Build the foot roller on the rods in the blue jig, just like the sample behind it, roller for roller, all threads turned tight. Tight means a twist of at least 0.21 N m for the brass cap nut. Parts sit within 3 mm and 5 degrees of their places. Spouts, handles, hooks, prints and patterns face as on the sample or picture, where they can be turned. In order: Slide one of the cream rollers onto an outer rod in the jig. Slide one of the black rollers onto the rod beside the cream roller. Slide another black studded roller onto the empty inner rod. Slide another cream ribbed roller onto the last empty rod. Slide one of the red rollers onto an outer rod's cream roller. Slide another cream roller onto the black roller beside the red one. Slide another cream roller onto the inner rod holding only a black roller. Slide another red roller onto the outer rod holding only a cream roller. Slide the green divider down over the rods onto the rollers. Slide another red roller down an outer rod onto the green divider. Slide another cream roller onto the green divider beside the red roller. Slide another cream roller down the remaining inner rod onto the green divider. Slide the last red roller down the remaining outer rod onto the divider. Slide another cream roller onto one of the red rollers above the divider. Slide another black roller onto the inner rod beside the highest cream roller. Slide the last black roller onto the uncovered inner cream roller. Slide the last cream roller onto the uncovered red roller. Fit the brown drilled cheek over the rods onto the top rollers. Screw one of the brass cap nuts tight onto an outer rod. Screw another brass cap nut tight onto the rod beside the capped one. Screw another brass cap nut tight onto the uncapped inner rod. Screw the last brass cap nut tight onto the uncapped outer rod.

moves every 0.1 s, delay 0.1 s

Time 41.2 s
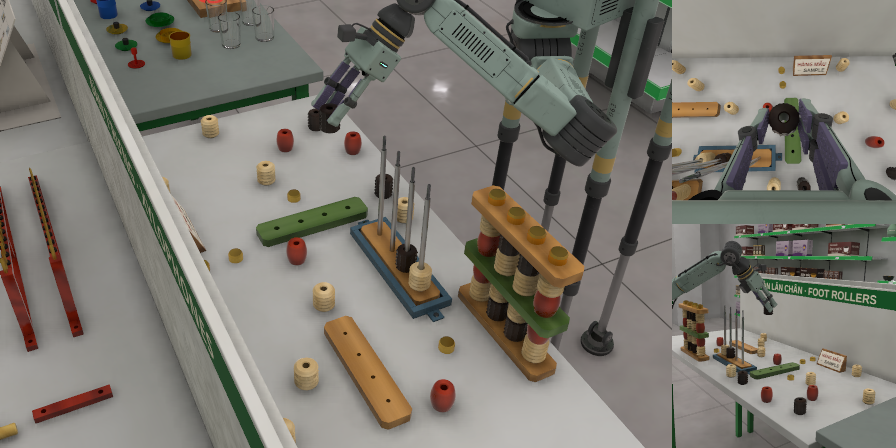C540 R499682545441577474459500591037e602683529

R543487468500499500500
R543491469
R539496472e534509505
R533500478500499499500e528508505
R525502484
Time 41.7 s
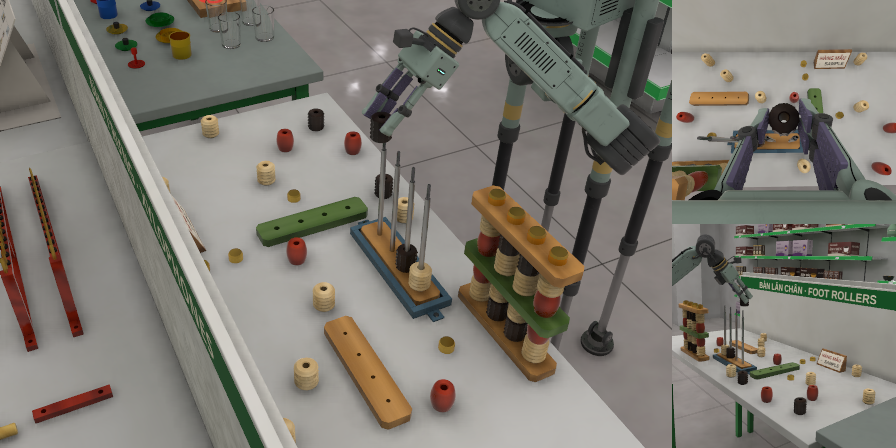C540 R520677529441576473459500591037e622688530

R516504490500499500500
R508503495
R503501498
hold
hold
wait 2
